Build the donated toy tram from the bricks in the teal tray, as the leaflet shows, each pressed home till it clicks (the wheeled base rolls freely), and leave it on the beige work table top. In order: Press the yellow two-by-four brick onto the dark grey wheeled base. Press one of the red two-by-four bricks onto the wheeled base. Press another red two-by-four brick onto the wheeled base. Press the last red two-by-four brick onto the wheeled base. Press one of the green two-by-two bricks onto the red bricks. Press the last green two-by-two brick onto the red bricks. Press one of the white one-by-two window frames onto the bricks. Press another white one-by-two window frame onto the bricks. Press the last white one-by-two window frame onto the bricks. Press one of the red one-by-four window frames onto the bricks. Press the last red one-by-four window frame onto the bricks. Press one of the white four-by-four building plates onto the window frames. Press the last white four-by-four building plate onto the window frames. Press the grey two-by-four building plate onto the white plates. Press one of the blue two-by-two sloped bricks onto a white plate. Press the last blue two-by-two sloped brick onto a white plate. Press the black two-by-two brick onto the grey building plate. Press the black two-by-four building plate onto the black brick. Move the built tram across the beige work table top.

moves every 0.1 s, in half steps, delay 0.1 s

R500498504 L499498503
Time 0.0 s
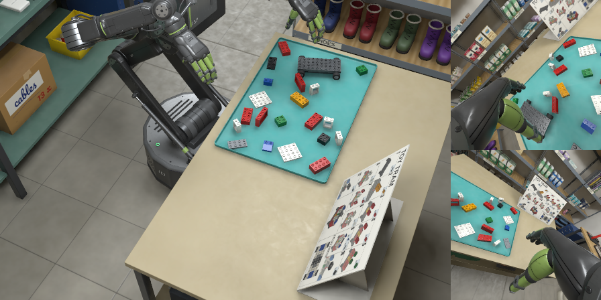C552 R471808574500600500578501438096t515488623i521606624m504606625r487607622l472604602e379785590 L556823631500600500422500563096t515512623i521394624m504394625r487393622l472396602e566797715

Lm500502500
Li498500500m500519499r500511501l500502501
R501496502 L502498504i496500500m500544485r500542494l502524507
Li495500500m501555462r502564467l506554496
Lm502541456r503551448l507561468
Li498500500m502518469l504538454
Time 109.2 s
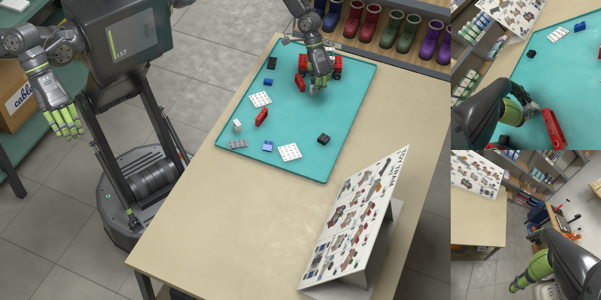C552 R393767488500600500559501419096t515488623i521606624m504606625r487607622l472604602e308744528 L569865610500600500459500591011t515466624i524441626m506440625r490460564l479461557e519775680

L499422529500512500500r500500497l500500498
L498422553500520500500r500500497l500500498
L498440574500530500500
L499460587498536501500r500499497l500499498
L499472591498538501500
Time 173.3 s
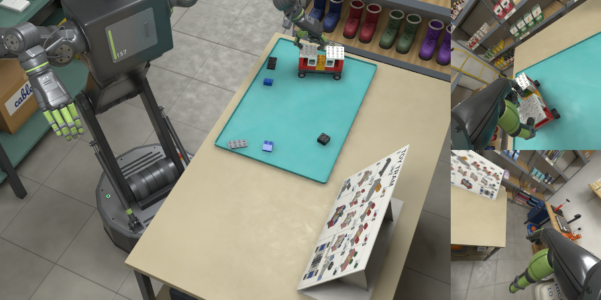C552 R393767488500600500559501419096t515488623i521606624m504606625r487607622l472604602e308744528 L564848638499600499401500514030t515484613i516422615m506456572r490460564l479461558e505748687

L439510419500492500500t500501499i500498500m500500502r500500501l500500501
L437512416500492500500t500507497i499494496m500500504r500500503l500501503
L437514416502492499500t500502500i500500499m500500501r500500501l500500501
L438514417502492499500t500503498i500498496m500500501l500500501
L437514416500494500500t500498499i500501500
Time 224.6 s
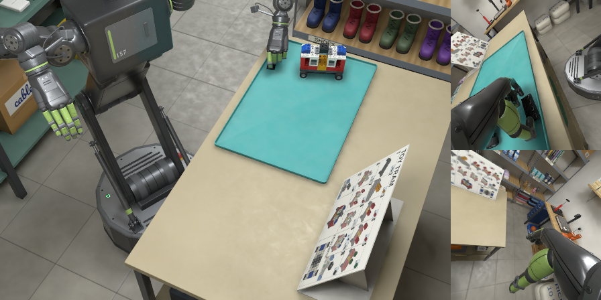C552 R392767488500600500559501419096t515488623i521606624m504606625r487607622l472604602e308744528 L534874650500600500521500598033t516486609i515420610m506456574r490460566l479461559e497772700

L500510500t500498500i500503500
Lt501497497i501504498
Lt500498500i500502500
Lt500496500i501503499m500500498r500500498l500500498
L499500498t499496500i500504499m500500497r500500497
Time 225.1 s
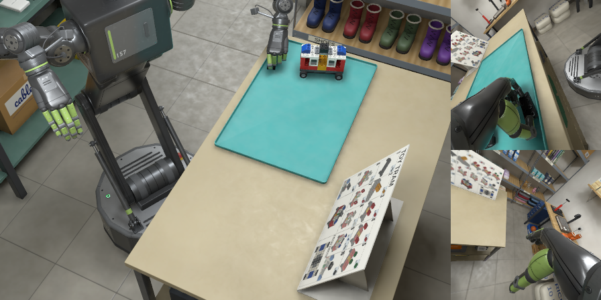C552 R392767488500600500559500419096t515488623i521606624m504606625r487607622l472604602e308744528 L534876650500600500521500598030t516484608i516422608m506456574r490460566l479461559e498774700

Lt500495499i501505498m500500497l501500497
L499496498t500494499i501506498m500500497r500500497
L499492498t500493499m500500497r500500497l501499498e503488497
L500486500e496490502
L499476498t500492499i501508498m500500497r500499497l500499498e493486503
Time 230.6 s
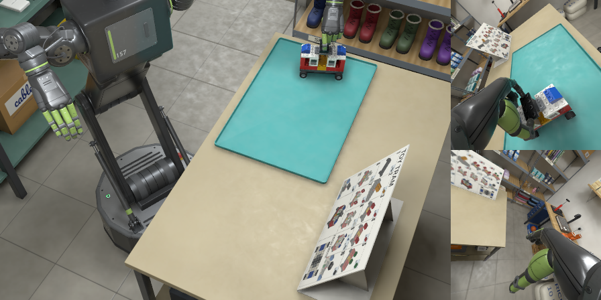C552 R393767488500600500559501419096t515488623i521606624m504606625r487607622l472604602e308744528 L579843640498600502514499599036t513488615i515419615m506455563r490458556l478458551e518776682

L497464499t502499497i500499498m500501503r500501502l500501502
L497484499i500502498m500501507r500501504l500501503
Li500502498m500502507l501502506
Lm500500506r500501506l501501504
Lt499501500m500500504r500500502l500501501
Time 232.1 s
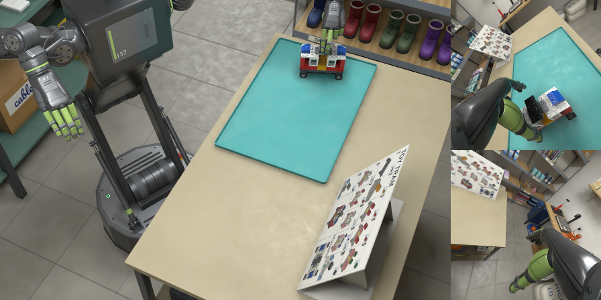C552 R393767488500600500559501419096t515488623i521606624m504606625r487607622l472604602e308744528 L579838640498600502514499599096t515512623i523395624m506394625r490460566l478461560e517775683

L497488499500474500500t500483501i501511501m500512500
L496490500499462498500t500484501i500512500m500512500
L496494500499452498500t500487500i500510500m500512500
L496496502499446498500t500485500i500511500m500512500
L497496499499444498500t500487500i500511500m500512500
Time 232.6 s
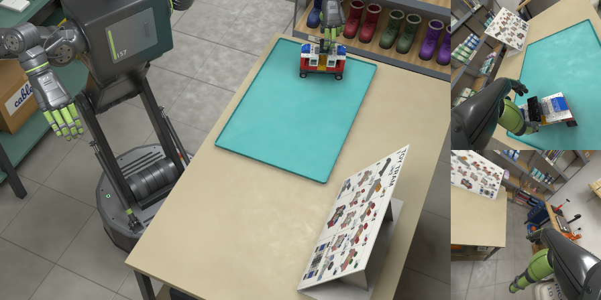C552 R393767488500600500559501419096t515488623i521606624m504606625r487607622l472604602e308744528 L579837640498600501482499598065t515491624i524412626m506411625r490460566l478461560e512771689

L497496499499446498500t500495500i500511500m500512500
L497496499500446500500t500498500i500505500m500505500
L497496499500446500500t500498500i500505500m500505500
L499494498501444497500t500499500i500502500m500501500
L499494498501444497500t500494499i500505499m500504499r500500499l500500499
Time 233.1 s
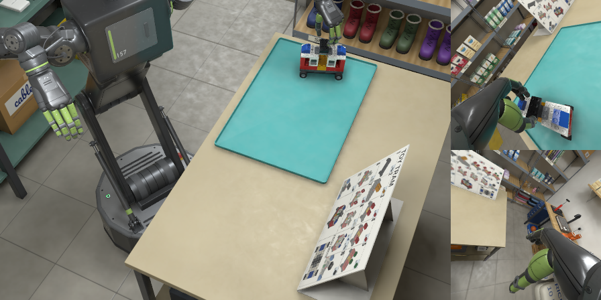C552 R393767488500600500559501419096t515488623i521606624m504606625r487607622l472604602e308744528 L578836640499600500437499578043t515481624i524424626m506424625r490460566l478461560e504762693

L497494499499446498500t500498500i500502500m500502500r500501500l501500500
L499496498499454498500t500492499i500505499m500504499r500500498l501500498
L499496498499460498500t500502500i500499500m500500501r500500501l500500501e515428442
L499496498500464500500e517432432
L498496496500468500500r500500501l500500501e516444433
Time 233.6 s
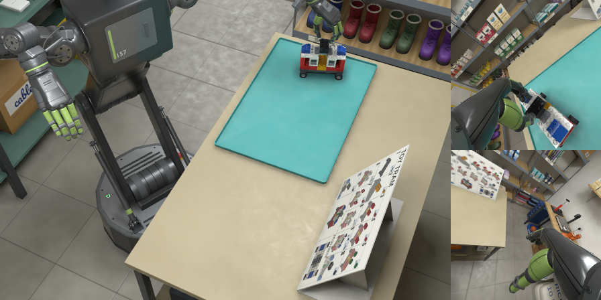C552 R393767488500600500559501419096t515488623i521606624m504606625r487607622l472604602e308744528 L578836640500600500410500544035t515477624i524428625m506427625r490460565l479461559e505742683

L497498497498472501500
L497498499498474501500
L498496501499474498500
L499504503499476498500
L499514503500478500500
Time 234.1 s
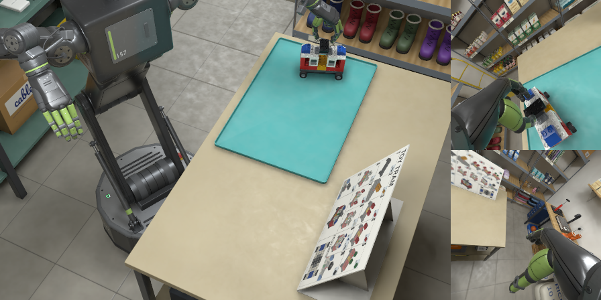C552 R393767488500600500559501419096t515488623i521606624m504606625r487607622l472604602e308744528 L578836639500600500402500520039t515480624i524426625m506426626r490460566l479461560e506737677

L500514500500484500500
hold
hold
L497498499
hold
hold
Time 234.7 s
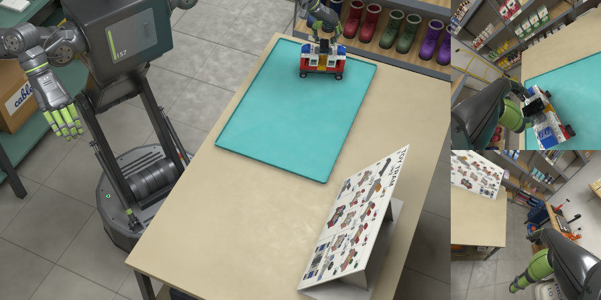C552 R393767488500600500559501419096t515488623i521606624m504606625r487607622l472604602e308744528 L578838639500600500401500511039t515480624i524426625m506426626r490460566l479461560e507742680

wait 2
L502518499
L503538501
L501538502
L500524500t500495500i500505500m500507499
L500512500t500489500i500511500m500511499
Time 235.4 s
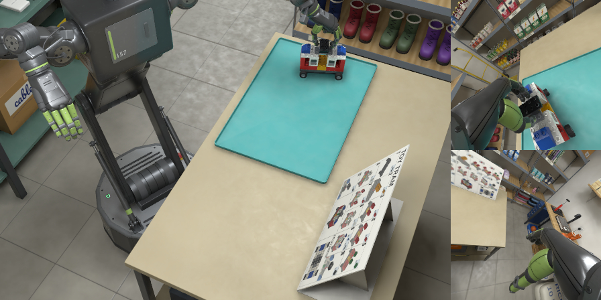C552 R393767488500600500559501419096t515488623i521606624m504606625r487607622l472604602e308744528 L578844640500600500401500512039t515480624i524426625m506426626r490460566l479461560e510747681

L499504498t500495501i500506501m500502500
L497500499t500494499i499501500m500502499r500500499l500500499
Lt501481495i499505498m499507497r500500497l500500497
Lt503471489i498512495m499514494l501500497
L500498500t503472489i499513495m499515494r500500497
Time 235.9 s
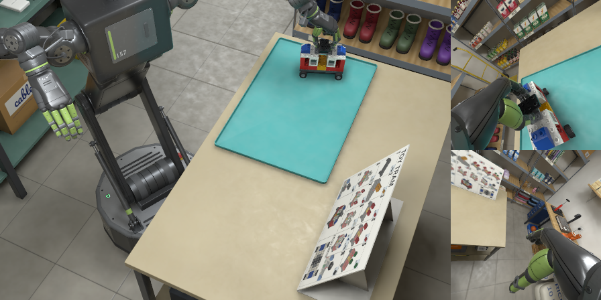C552 R392767488500600500559501419096t515488623i521606624m504606625r487607622l472604602e308744528 L578846640500600500401500511028t515474624i523431625m506431625r490460565l478461559e510748682

L500494500t503470489i498516495m500518493r500500497l501499497
L500488500
L499474498t503471489r500500497
L496462495t503470489m499516494r500500497l500500498
L487462479500502500500
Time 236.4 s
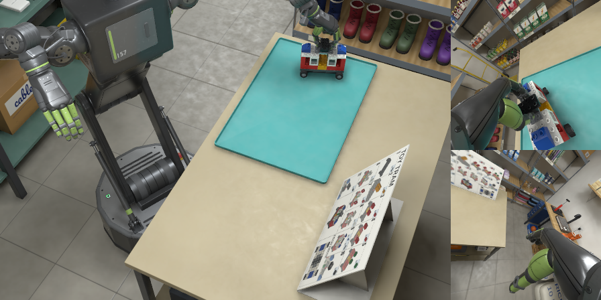C552 R393767488500600500559501419096t515488623i521606624m504606625r487607622l472604602e308744528 L579844640500600500401500511026t515473624i523433625m507433625r490460560l479460554e510747681

L477470460r500499498l500499498
L469482439500504500500
L461492425500506500500
L458498420500506500500r499499499l500499499
L458498420500506500500e524526490
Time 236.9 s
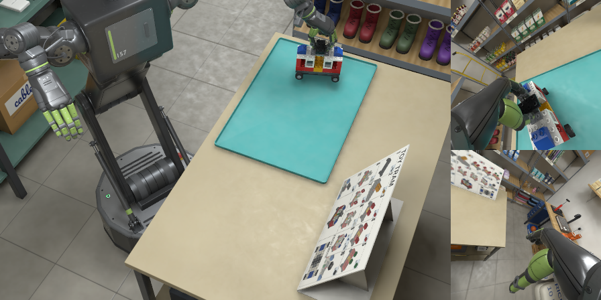C552 R393767488500600500559501419096t515488623i521606624m504606625r487607622l472604602e308744528 L572838628500600500401500514026t515473624i523433625m507433625r490459558l479459552e509745681

L458498420500508500500
L456498419500508500500r500499499
L456498419500506500500
L456498419500506500500
L458498420500508500500
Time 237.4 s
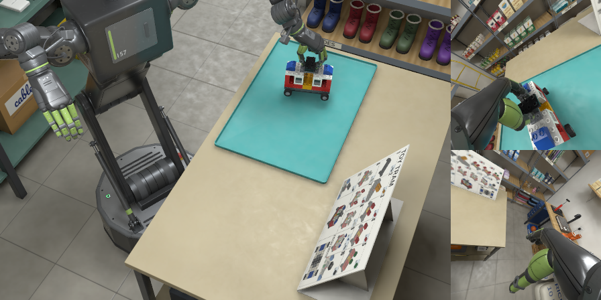C552 R393767488500600500559501419096t515488623i521606624m504606625r487607622l472604602e308744528 L561838606500600500402500520026t515473624i523433625m507433625r490458556l478458551e517756678

L460498424500508500500
L458498424499506503500e524678464
L457498422500506500500e517668437
L458496418500506500500
L455498417500506500500
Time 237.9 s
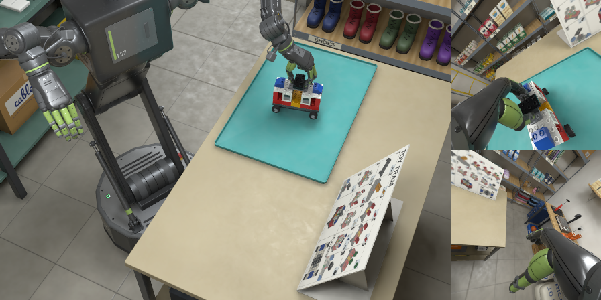C552 R393767488500600500559501419096t515488623i521606624m504606625r487607622l472604602e308744528 L550838586500600500403500526026t515473624i523433625m507433625r490458556l478458551e524795669

L456498419500508500500
L456496419500508500500
L457496422500506500500
L457498422499506498500i499514496r500499499
L457498422499506498500
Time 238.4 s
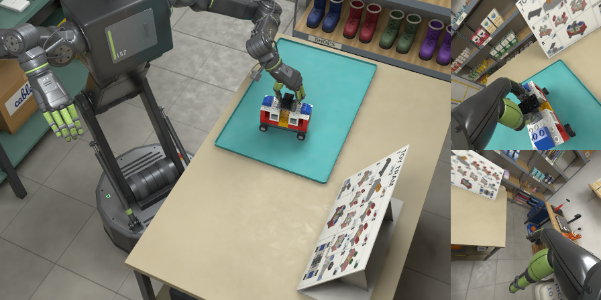C552 R393767488500600500559501419096t515488623i521606624m504606625r487607622l472604602e308744528 L539838564499600500405499532026t515473624i523433625m507433625r490458556l478458551e525815644

L457498422500506500500
L458496424500506500500
L457496422498508501500e487506417
L457496422498508501500e485500422
L459498422498506501500
